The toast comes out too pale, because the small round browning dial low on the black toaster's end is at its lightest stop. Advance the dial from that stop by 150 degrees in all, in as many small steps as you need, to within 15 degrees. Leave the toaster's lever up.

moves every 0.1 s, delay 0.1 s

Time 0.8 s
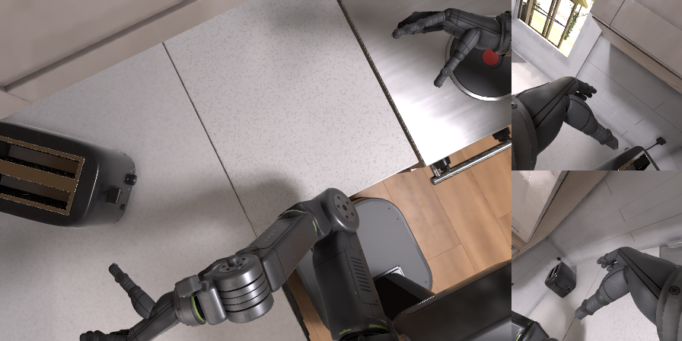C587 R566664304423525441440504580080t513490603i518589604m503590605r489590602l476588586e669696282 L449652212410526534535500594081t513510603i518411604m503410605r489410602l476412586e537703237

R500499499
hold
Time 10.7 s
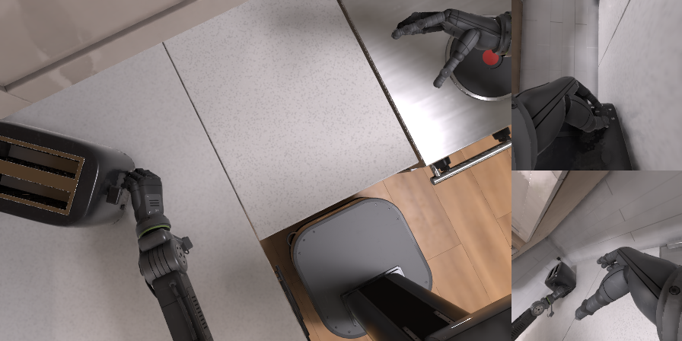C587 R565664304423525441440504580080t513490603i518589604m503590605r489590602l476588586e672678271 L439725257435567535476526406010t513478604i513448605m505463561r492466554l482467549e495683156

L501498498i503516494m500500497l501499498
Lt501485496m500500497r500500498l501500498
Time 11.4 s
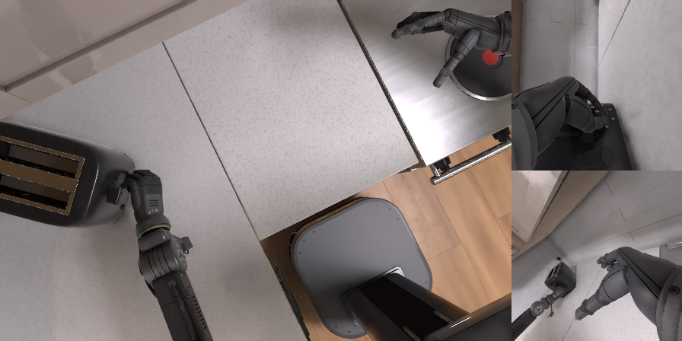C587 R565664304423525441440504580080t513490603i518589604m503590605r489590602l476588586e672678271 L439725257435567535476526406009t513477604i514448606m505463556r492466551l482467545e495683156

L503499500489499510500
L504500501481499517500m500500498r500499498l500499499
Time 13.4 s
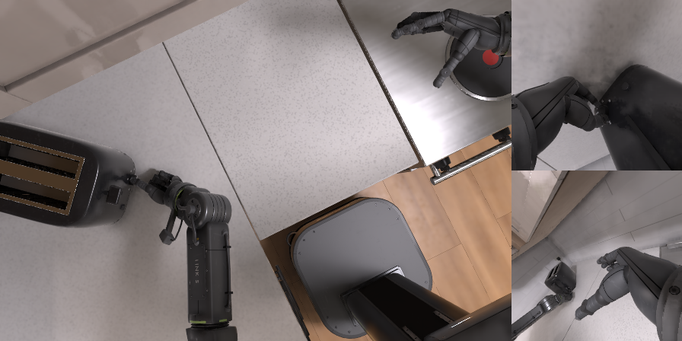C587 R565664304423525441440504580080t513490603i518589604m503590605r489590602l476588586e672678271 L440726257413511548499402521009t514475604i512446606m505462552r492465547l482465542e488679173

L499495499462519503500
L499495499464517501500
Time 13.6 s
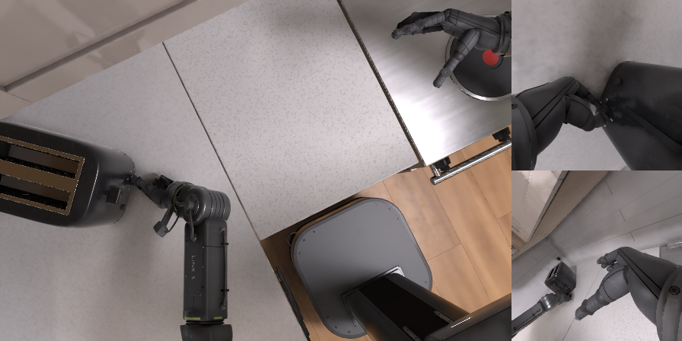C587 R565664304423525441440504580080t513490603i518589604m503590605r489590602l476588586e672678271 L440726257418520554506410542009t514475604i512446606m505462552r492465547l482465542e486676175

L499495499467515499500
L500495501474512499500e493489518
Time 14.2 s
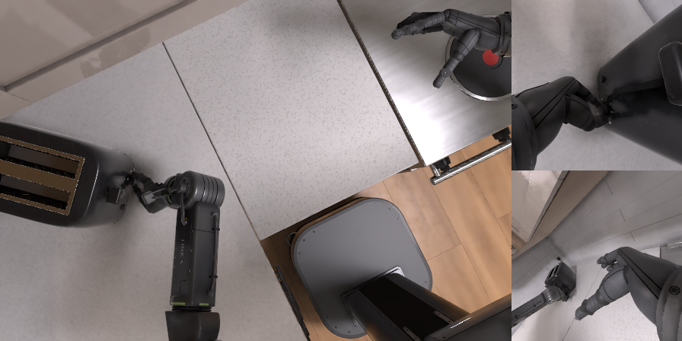C587 R565664304423525441440504580080t513490603i518589604m503590605r489590602l476588586e672678271 L440725256430544555518436574009t513475604i512446606m505462552r492465547l482465542e481669181

hold
hold
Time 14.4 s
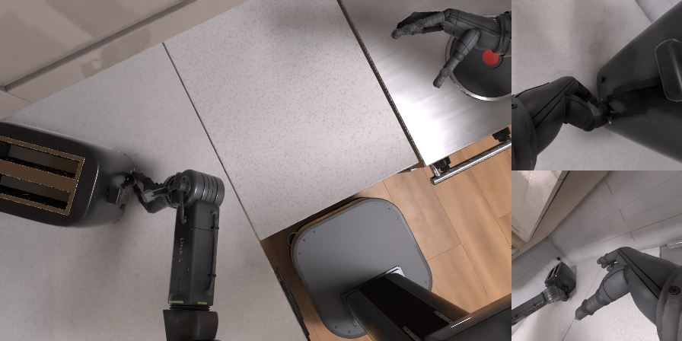C587 R565664304423525441440504580080t513490603i518589604m503590605r489590602l476588586e672678271 L440725256430545555517436574009t513475604i512446606m505462552r492465547l482465542e481669181

Lt500493498i502512497
L502498500500500500500t500499500i500502500
L503498500t500501500i500499500
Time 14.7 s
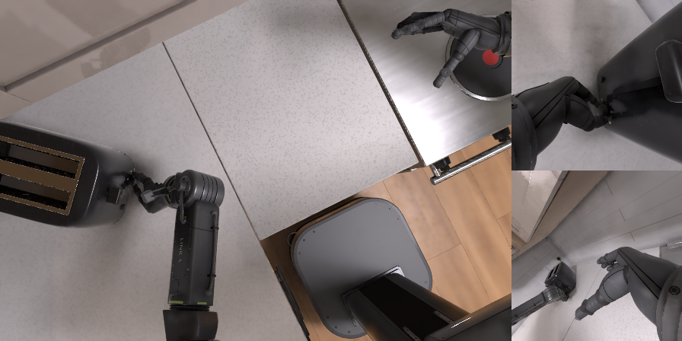C587 R565664304423525441440504580080t513490603i518589604m503590605r489590602l476588586e672678271 L440725256429545555517435574009t512476604i512445606m505462552r492465547l482465542e481669181

L504499499t500502500i500499500e497496502
L506499499501500500500t500503500i500499499e495492502
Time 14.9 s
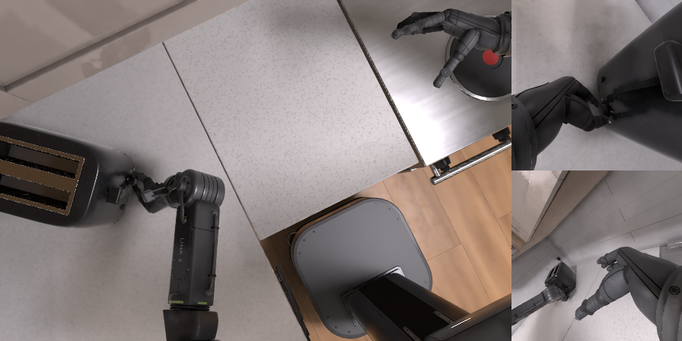C587 R565664304423525441440504580080t513490603i518589604m503590605r489590602l476588586e672678271 L440725257429545555517436575011t513476604i512443606m505462552r492465547l482465542e481669181

L509497498502499500500t500503500i500499499e493487502
L517494496504499500500t500507500i500493499m500501502r500500501l500501502e488477504
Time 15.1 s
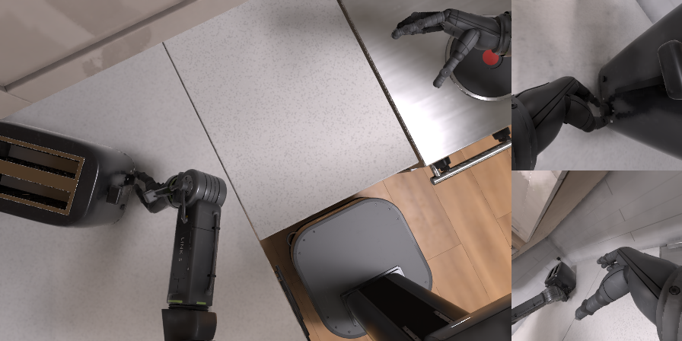C587 R565664304423525441440504580080t513490603i518589604m503590605r489590602l476588586e672678271 L441725256429544555517435574013t512478604i512443606m505462552r492465547l482465542e480667182

L525490494506498500500t500512500i500488499m500501505r500501503e483465506
L532485491508497500500t500516500i500485500l500502505e480453510
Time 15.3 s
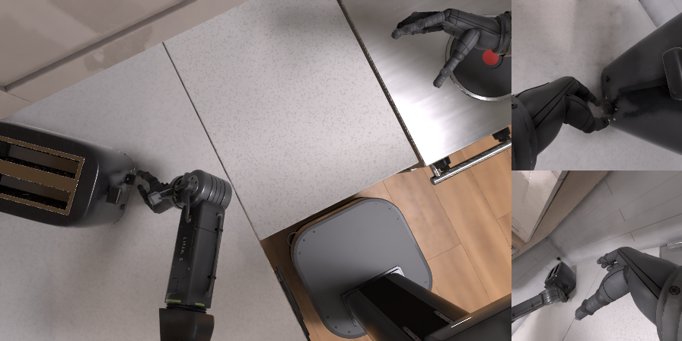C587 R565664304423525441440504580080t513490603i518589604m503590605r489590602l476588586e672678271 L445723256429542556517432572020t512483605i512437605m505463554r492465548l482466544e477662182

L535480489510495500500t500518500i500484500m500500505r500501506l500500503e482447515
L533476488510494500500t500512500m500500505l500500502e486447517
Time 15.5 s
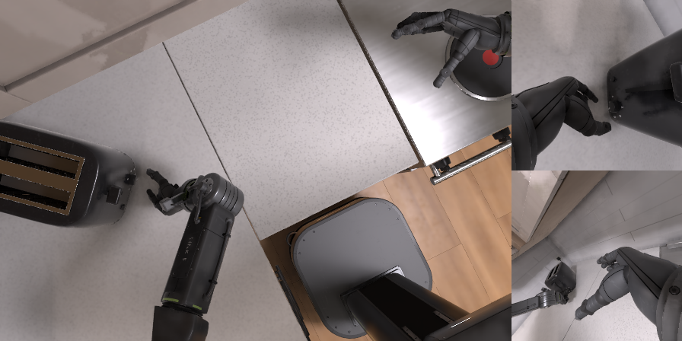C587 R565664304423525441440504580080t513490603i518589604m503590605r489590602l476588586e672678271 L451720255428538557516428568036t512493605i512427606m505463557r492466551l482467546e474653184

L529475489510495500500m500500505l500500501e491451519
L522478491508496500500r500500502l501501503e495461517
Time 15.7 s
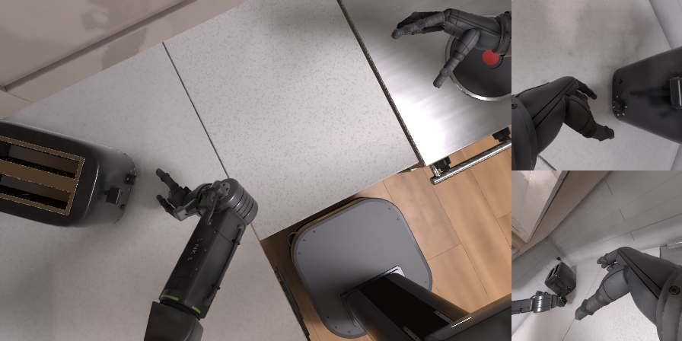C587 R565664304423525441440504580080t513490603i518589604m503590605r489590602l476588586e672678271 L456716253426534557514424564044t512499605i512422605m505463561r492466554l481466547e472644187

L515483494506497500500l500500501e497470512
L508489496r500500501l501501502e499481509
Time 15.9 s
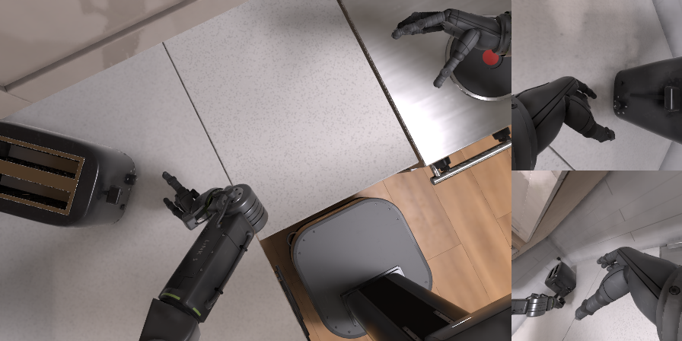C587 R565664304423525441440504580080t513490603i518589604m503590605r489590602l476588586e672678271 L459713252425532558513421561045t512500605i512421605m505463562r492466555l482467549e471639189

Ll500500501e500490506
L502498499500499500500
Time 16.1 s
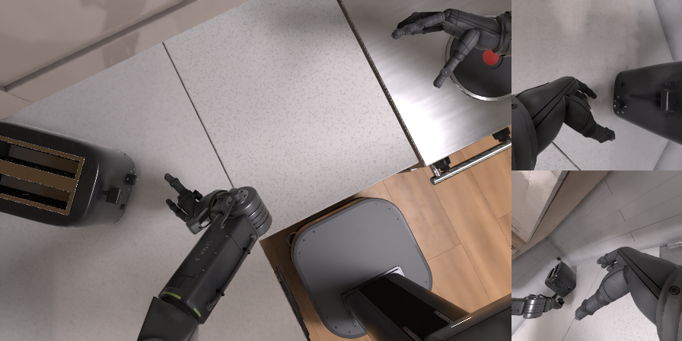C587 R565664304423525441440504580080t513490603i518589604m503590605r489590602l476588586e672678271 L460711251424531558513421560045t512500605i512421605m505463562r492466555l482467549e471636190

L501499499l500500501
hold
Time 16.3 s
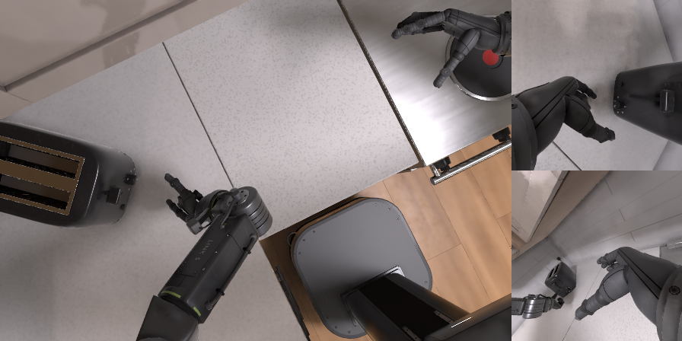C587 R565664304423525441440504580080t513490603i518589604m503590605r489590602l476588586e672678271 L460711251424531557512421560045t512500605i512421605m505463562r492466555l482467550e471636190

hold
hold
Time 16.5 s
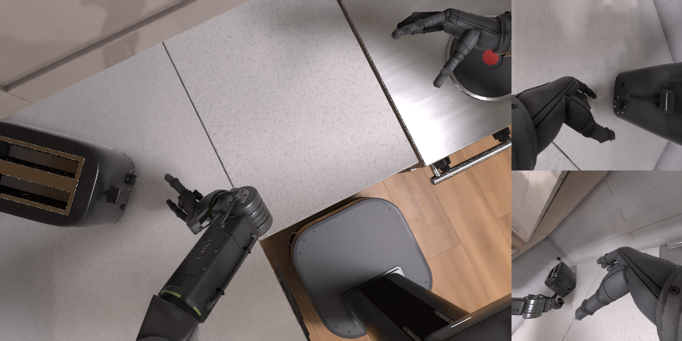C587 R565664304423525441440504580080t513490603i518589604m503590605r489590602l476588586e672678271 L460711251424532557512421560045t512500605i512421605m505463562r492466555l482467550e471636190

hold
hold
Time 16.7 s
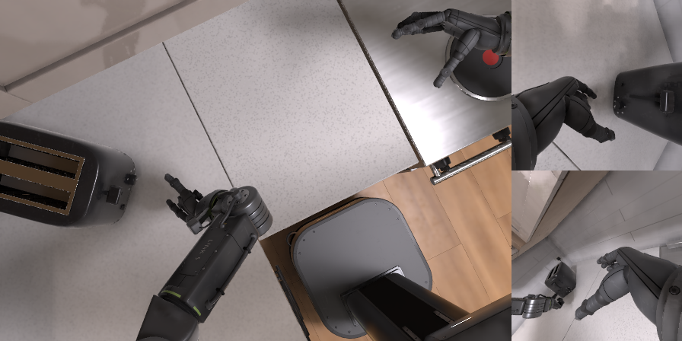C587 R565664304423525441440504580080t513490603i518589604m503590605r489590602l476588586e672678271 L460711251424532557512421560045t512500605i512421605m505463562r492466555l482467550e471636190

hold
hold
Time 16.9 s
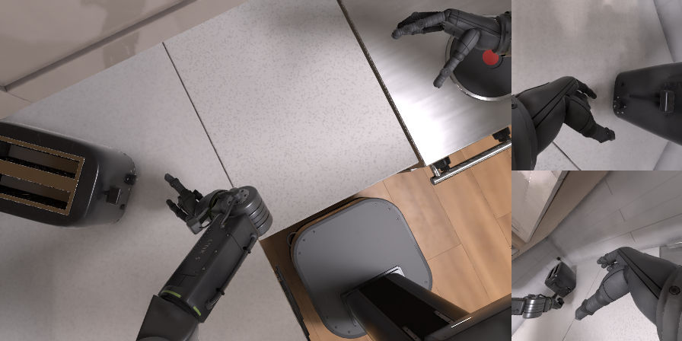C587 R565664304423525441440504580080t513490603i518589604m503590605r489590602l476588586e672678271 L460711251424532557512421560045t512500605i512421605m505463562r492466555l482467550e471636190

hold
hold
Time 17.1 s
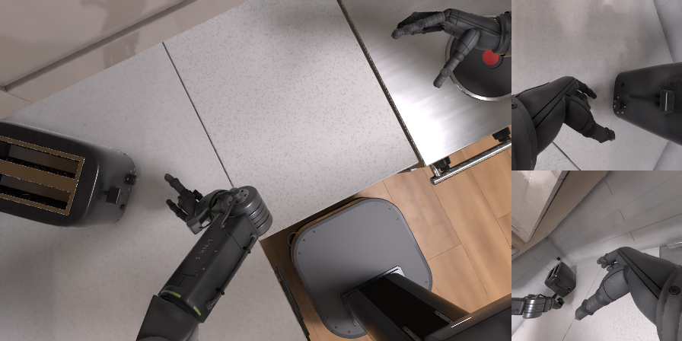C587 R565664304423525441440504580080t513490603i518589604m503590605r489590602l476588586e672678271 L460711251424532557512421560045t512500605i512421605m505463562r492466555l482467550e471636190

done
